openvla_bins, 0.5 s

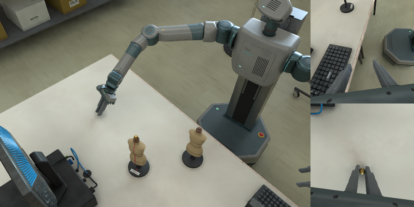R -343 53 1633, -46 75 48, -51 -66 54, 18. L 687 349 1266, -51 33 80, 45 -69 57, 67. Base. Camera 2048, 0 -64 -77

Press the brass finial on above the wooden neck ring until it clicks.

138 110 97 128 128 128 3 128 128 128 128 128 128 134 128 128 128
